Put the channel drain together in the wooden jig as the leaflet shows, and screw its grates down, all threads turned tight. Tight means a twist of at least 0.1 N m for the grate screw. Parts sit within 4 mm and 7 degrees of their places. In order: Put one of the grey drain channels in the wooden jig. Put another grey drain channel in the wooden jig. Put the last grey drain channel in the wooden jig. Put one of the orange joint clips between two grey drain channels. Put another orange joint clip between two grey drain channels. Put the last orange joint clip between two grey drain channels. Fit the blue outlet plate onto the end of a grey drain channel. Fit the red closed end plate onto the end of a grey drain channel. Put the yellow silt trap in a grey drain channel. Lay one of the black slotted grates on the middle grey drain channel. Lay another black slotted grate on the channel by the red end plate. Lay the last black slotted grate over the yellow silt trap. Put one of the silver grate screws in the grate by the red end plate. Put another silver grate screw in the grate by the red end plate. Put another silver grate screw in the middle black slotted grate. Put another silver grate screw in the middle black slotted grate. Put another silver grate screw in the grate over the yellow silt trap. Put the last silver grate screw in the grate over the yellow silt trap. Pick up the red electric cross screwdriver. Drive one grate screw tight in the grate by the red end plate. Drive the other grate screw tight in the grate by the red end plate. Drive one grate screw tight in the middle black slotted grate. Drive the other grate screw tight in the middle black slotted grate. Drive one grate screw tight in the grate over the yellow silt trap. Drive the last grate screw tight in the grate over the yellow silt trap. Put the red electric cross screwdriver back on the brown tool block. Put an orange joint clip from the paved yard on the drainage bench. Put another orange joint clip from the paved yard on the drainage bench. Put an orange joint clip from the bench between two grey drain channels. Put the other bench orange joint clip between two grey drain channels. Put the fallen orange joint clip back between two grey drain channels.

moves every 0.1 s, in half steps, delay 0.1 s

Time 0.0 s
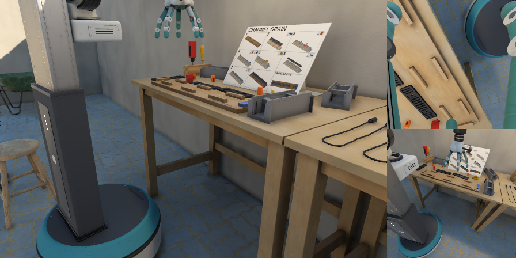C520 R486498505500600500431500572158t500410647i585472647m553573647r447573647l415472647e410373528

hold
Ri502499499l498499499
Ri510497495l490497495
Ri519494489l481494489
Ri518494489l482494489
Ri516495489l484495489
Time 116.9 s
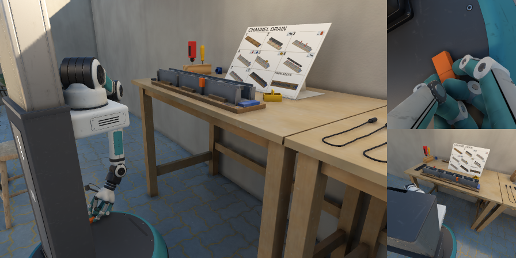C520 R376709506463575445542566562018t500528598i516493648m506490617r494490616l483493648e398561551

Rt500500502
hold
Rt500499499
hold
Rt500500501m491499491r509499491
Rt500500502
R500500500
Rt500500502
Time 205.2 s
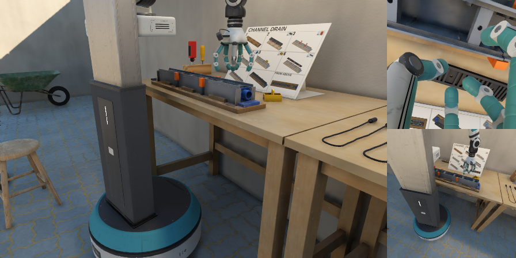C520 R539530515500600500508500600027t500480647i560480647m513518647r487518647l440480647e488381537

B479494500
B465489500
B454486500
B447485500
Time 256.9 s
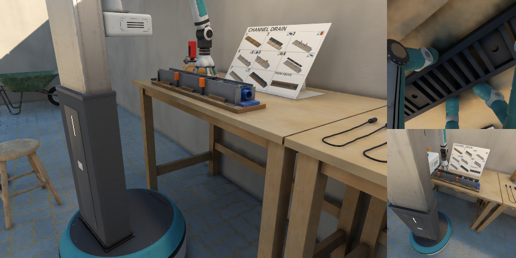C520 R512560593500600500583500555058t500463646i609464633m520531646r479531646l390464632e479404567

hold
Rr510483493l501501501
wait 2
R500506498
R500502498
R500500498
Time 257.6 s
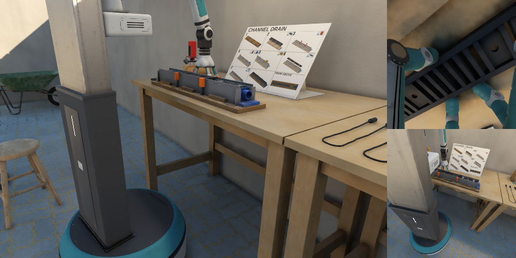C520 R512560593500600500583500555058t500463646i609465632m520531646r479531646l389464631e479404567

R500498498
R500494498
R500490498
R500486498
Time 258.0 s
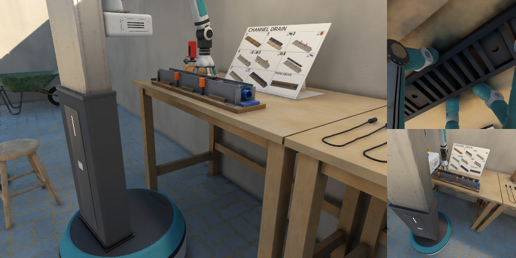C520 R512560593500600500583500555058t500463646i609465632m520531646r479531646l389464631e479404567

R500482498
R498482499
R500480498
R500484498
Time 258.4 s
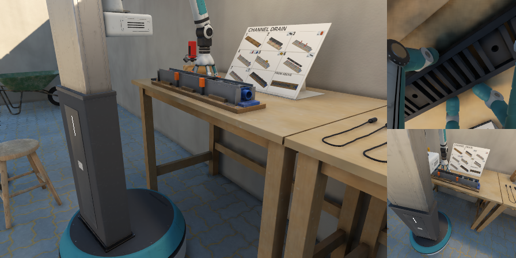C520 R511557593500600500583500555058t500463646i609465632m519531646r480531646l389464631e478401566

hold
hold
hold
R496472499
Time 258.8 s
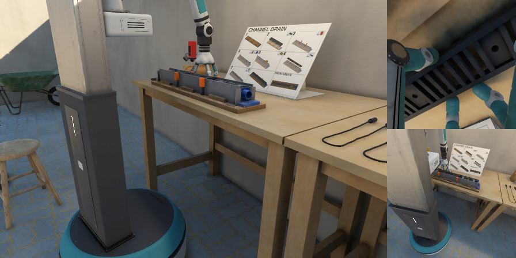C520 R511556593500600500583500555058t500463646i609465632m519531646r480531646l389464631e477401566

R490448501
R473428507500498500500
R452420512500494500500
R434422517500494500500
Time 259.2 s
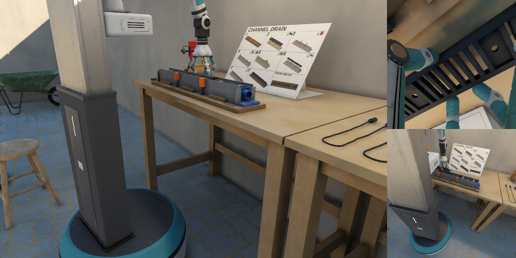C520 R506543595500600500582500557058t500463646i609465632m519531646r480531646l389464631e468390562

R422432518500494500500
R414448518
R410464519
R408478519499504502500
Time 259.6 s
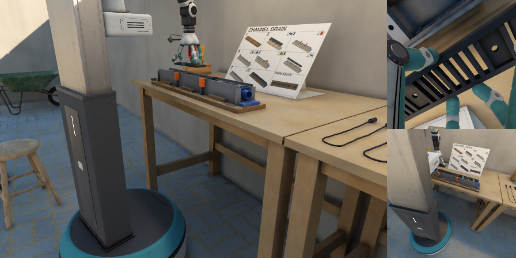C520 R487532600501600500581499559058t500463646i609465632m519531646r480531646l389464631e454381560

R410490521499508502500
R429496514500508502500
R453498508
R478498502500502502500
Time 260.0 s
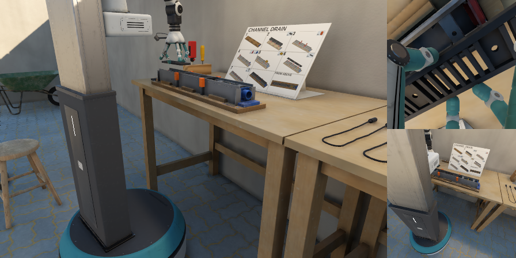C520 R471531604500600500583500555058t500463646i609465632m519531646r480531646l389464631e446379562

hold
hold
hold
hold
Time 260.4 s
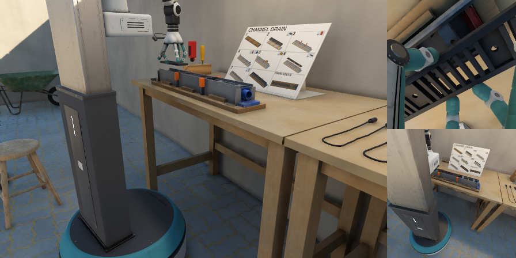C520 R471531604500600499584501555057t500463646i609465632m519531646r480531646l389464631e446379562

R500498484504500499500
R503500470508502498500
R504502460512502497500
R506504457514500497500
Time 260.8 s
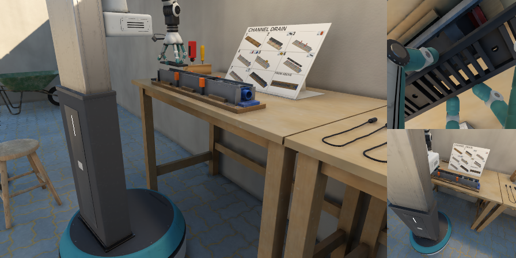C520 R471532600501600503584498554057t500463646i610465632m519531646r480531646l389464631e446378561

R505504462512500497500
R502502468508500498500
R501504481504500499500
R502504493
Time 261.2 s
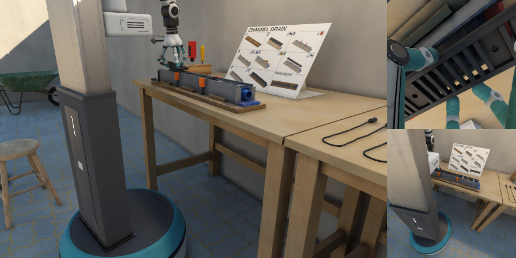C520 R472534593503599511584492553057t500463646i610465632m519531646r480531646l389464631e448377557

R499504496
R499502496
R497500495
R497498495499500502500
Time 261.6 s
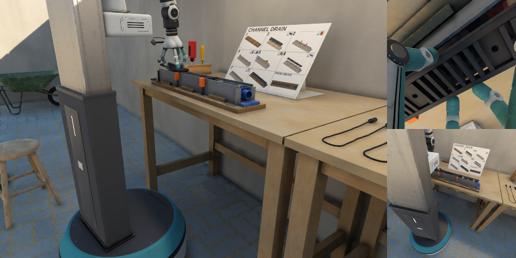C520 R472536593503599511584492553057t500463646i610465632m519531646r480531646l389464631e449377558

R499498494496500507500
R501498496496500507500
R503498497496500507500
R503500495497500505500
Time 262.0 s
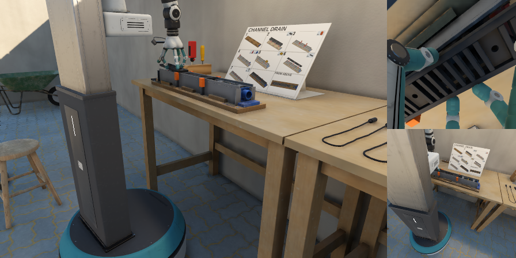C520 R471536593499600508584497554057t500463646i610464632m519531646r480531646l389464631e450378559

R503500495499500502500
R501498498
R501498498498500500500
R501498498498500499500
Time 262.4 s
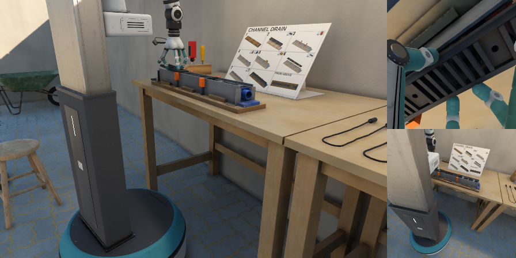C520 R472537592497600506584500554057t500463646i610464632m519531646r480531646l389464631e452379560

hold
hold
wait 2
Rt500504498m503503500r498502500
Rt500486500m504506500r496506500
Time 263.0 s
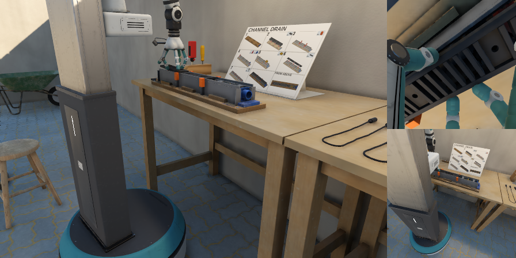C520 R472537592497600506584499554058t500463646i610464632m519531646r480531646l389464631e451379560

Rm504505499r496505499
R500500498t500485500i504498496m505506500r495506500
Rt500497500m505504500r495504500l500500499
Rt500503500m504502501r497502501l498499498
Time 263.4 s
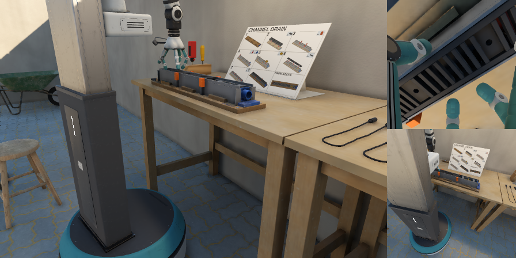C520 R472537593497600506584499554078t500448646i610464631m524538645r475537646l389464631e451380560

Ri504499496l498499498
Ri504499496m501499501r499500501l499500499
Ri504499496l499500499
Ri504499496l500500499
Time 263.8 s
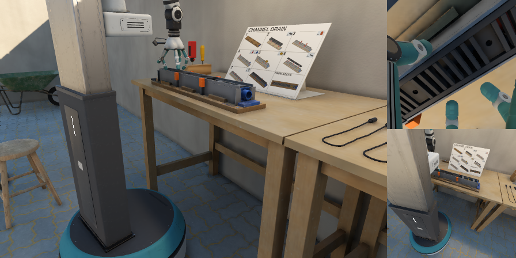C520 R472537593497600506584499554078t500452646i614463628m527538646r472539647l388464629e451380560

Ri504499496l501500500
Ri503499496l501500500
hold
R499494496i502499498
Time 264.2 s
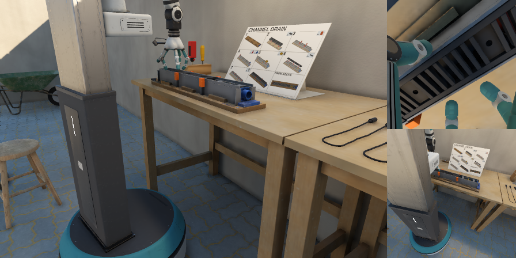C520 R472537593497600506584499554078t500452646i616462626m527538646r472539647l389464630e451380560

R499490496i504499496
R499482496
R501474498i502500498
R501464498498500499500i499500501
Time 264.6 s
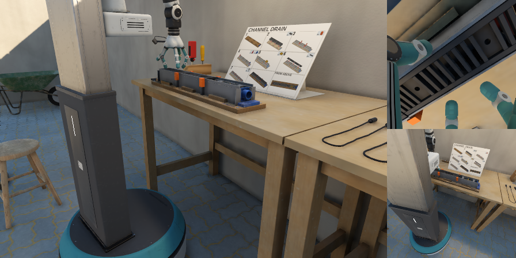C520 R472534592497600506584499554078t500452646i619461623m527538646r472539647l390464630e449377557

R500458498495500497500
R500454498495500495500i499500501
R500454498493500496500
R500468498i499500501
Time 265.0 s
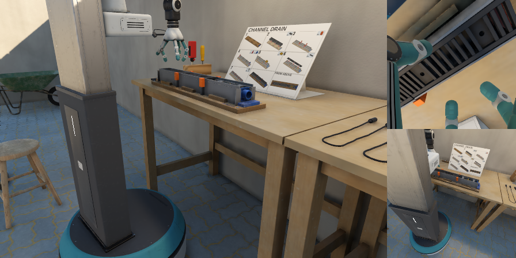C520 R472524592500600501584499554078t500452646i617462624m527538646r472539647l390464630e443373551

R500484498
hold
R501498498
R501498498
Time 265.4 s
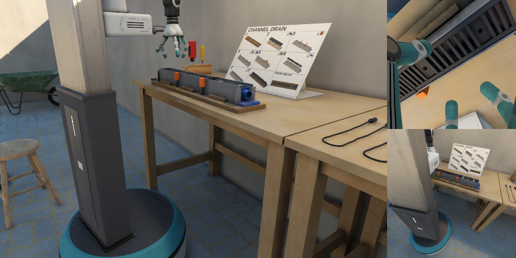C520 R472522592500600500584500554078t500452646i617462625m527538646r472539647l390464630e442372550

hold
R498500500500502500500t500501500i496502504r501499500l498499499
R496504516500512500500t500502500m499498500r501498500
R490510535500524500500t500505499i495502505m497496499r503495499l500500501
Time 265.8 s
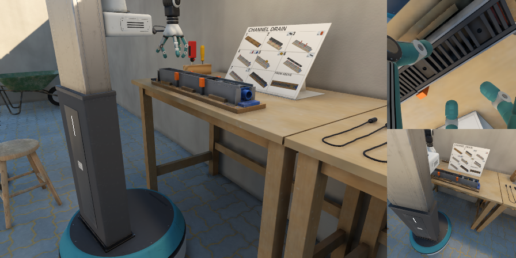C520 R471523594500600500586500550077t500453646i614463628m527538646r473538647l387463629e442372551

R485518562500542500500t500500501i499500501m500499500r500499500l500500501
R480524582500556500500t500499500m501501500
R475530597500566500500t500498501
R474532608502574500500
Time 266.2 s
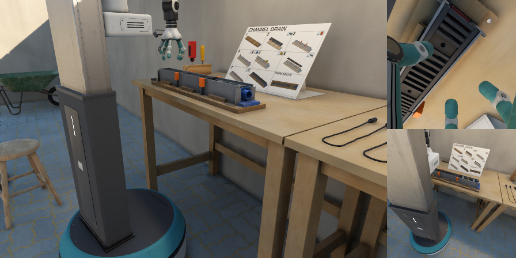C520 R467528612501600499599500513075t500454646i613463629m527537646r473536647l387463629e443379564

R472532610502576501500
R472532610502576501500
R472532610502576500500
R472530608502574500500
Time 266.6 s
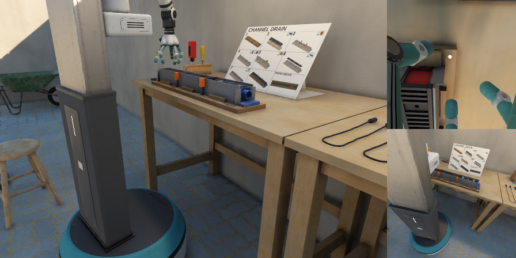C520 R461536637500600499590499456076t500454647i613463629m527537646r473537647l388463629e442391581

R475528597502568500500
R480524582502558501500
R486516557502542501500
R491508537502528500500
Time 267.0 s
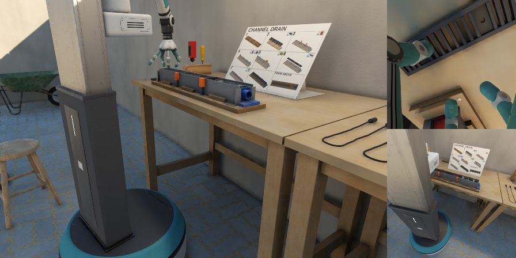C520 R457542656500600499563499422076t500454647i613463629m527537646r473537647l388463629e440402591

R494502518502514500500
hold
R501498496
hold
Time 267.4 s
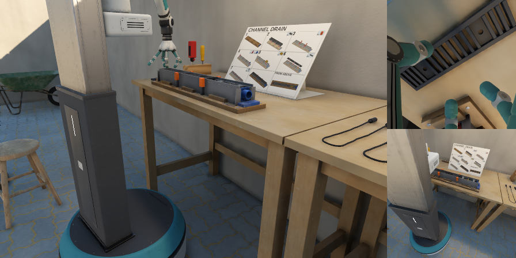C520 R456542659500600500557500418076t500454647i613463629m527537646r473537647l388463629e440404592

hold
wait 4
R501520496
R501546496
R500560498
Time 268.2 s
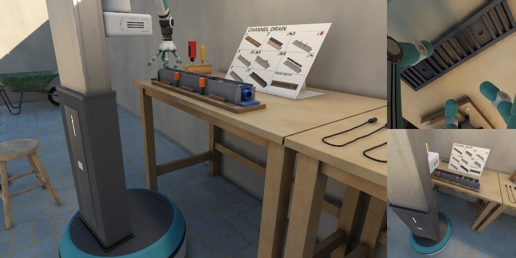C520 R456546658500600500558500418076t500454647i613463629m527537646r473537647l388463629e440407594

R500562498
R499552496
R499536496
R500516498
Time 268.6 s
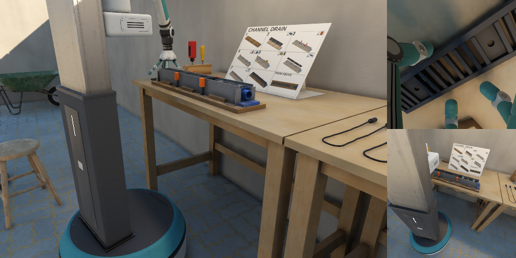C520 R456559658500600499558500418076t500454647i613463629m527537646r473537647l388463629e441415599

hold
hold
Rt500502500m499499501r501499500
Rt500506500m497496500r503496500
Rt500509500m495493500r505493500
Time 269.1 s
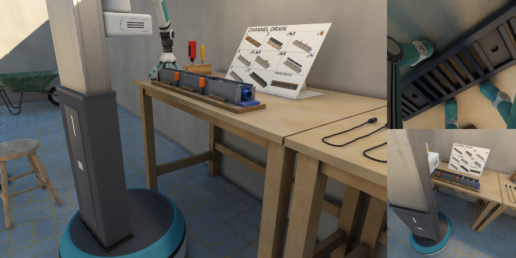C520 R456560658500600500558500418075t500455647i613463629m527537647r473537647l388463629e441415599

Rt500511500m494491500r507491500
Rt500511500m493490500r507491500
Rt500504498m498498499r502497499
Rt500513495i496502504m494491496r506491496l502501502
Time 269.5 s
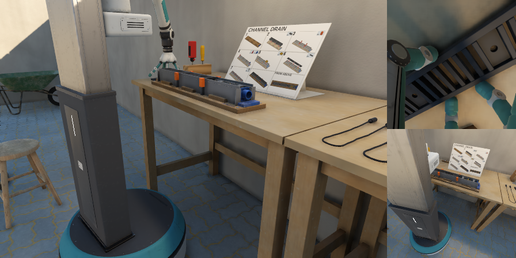C520 R456559659500600500558500418062t500462648i613463629m523532647r477532648l388463629e441415599

Rt500521490i494502505m490485492r511485492l505502505
Rt500524489i494502505m489483492r512483492l506502505
R499502496t500524489i494502505m489482492r511482492l506502505
R501504496t500524490i494502505l506502505
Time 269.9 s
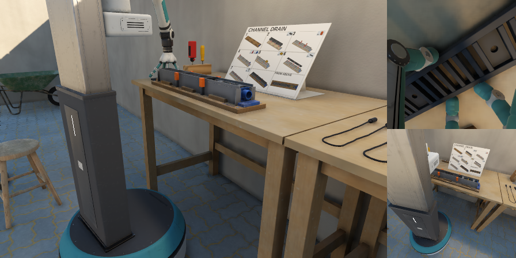C520 R456560659500600500558500418058t500463646i607465634m521531646r479531646l393465634e441415599

R501506496i494502505l506502505
R501508496i494502504m490482493r509482493l506502505
Ri494502504l504501503
Ri494502504m491482493
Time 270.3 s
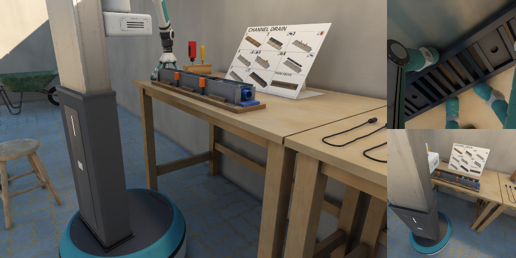C520 R456560659500600500558500418058t500463646i601467638m521531646r479531646l398467638e441416599

Ri493502504r509481493
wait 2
Ri510497493l493498494
Ri511497491l492498494
Ri511497491
Ri508498493l493498494
Ri503499498l497499497
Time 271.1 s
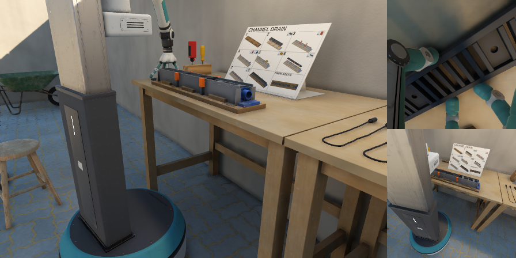C520 R456560659500600500558500418058t500463646i610464631m521531646r479531646l392465633e441416599

Ri499500500l499499499
Ri497501502
hold
hold
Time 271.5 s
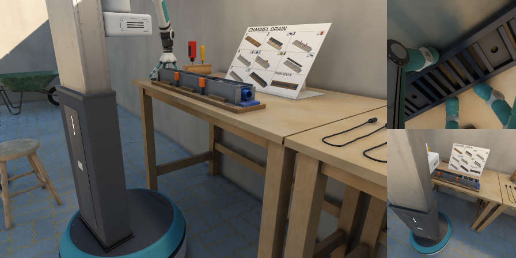C520 R456560659500600500558500418058t500463646i610464631m521531646r479531646l390464631e441416599

R499506496
R499502496
R499500496
R501496496
R501494496
R499490496
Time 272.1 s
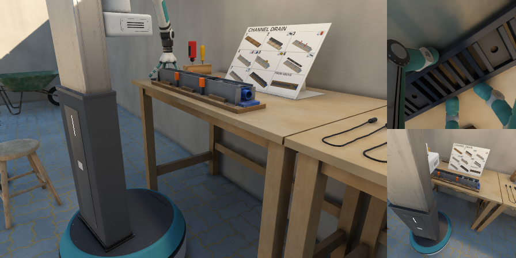C520 R456560659500600500558500418058t500463646i610464631m521531646r479531646l390464631e441415599

R499484496
R500480498
R500480498
R500478498
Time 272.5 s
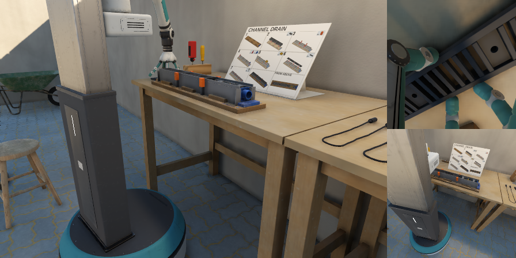C520 R456558658500600500558500418058t500463646i610464631m521531646r479531646l390464631e441413598

hold
hold
R501494498
hold
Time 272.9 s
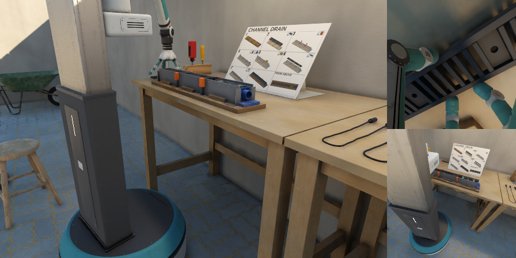C520 R456556658500600500558500418058t500463646i610464631m521531646r479531646l390464631e441412597

hold
hold
R501472496
R503446489
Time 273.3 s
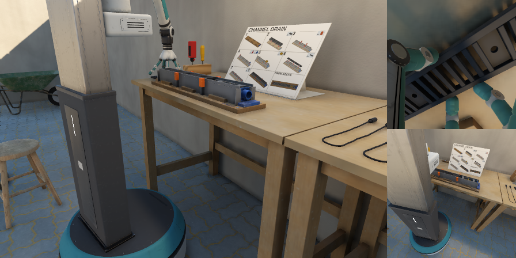C520 R456554658500600500558500418058t500463646i610464631m521531646r479531646l390464631e441411597

R513426472502494500500
R523420451500490500500
R533426434500486500500
R540440424500484500500
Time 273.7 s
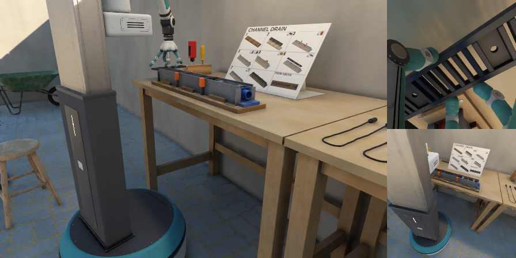C520 R461539649500600500563500423058t500463647i610464631m521531646r479530646l390464631e442397587

R542452415500482500500
R544462412498480500500
R545470408498478500500
R547474408500478500500
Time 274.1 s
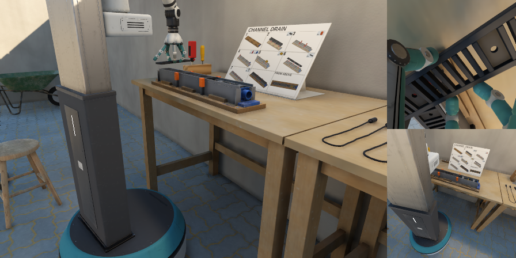C520 R471531630500600500574500433058t500463647i610464631m521531646r479531646l390464631e445386574

R547478408500478500500
R547482408498478500500
R547486408498478500500
R548488407500476498500
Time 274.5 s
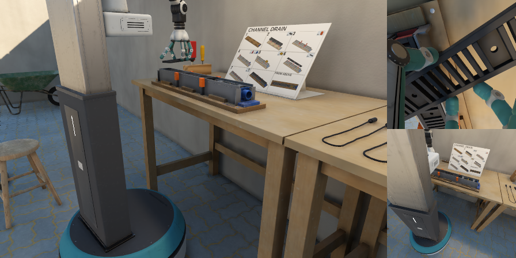C520 R481528609499600500585501447058t500463647i610464631m521531646r479531646l390464631e449380562

R548490405500474498500
R548492405498474500500
R548496407498472500500
R549498409500470500500
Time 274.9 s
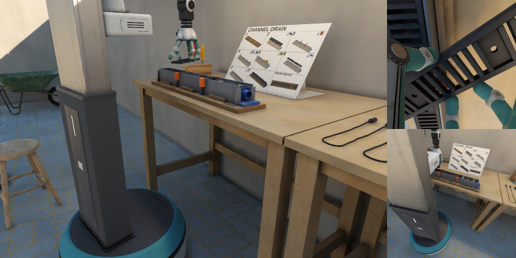C520 R491527589499600500594501465058t500463647i610464631m521531646r479531646l390464631e454377552

R548502407500470500500
R548502407500470498500
R548502407498470499500
R549502409498470499500
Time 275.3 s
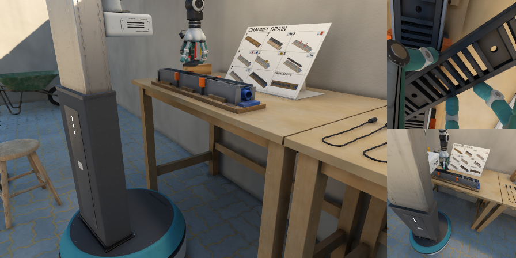C520 R502528569500600500599500488058t500463647i610464631m521531646r479530646l390464631e460377543

R549504409500470500500
R550502407500470500500
R550500407498470499500
R549500409498472499500
